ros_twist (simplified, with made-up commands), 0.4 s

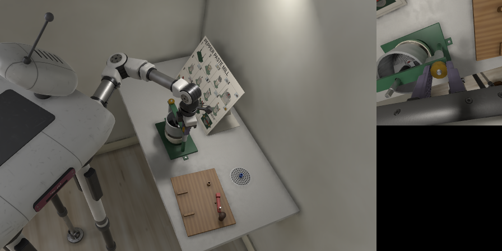R 571 -269 181, 0 0 -100, -68 -74 0, 27. Camera -199 -634 1304, 56 26 -79, 52 -85 9

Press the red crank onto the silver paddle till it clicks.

twist: {linear: {x: 0.000, y: 0.000, z: 0.000}, angular: {x: 0.00, y: 0.00, z: 0.00}}
gripper: {position: 0.042}
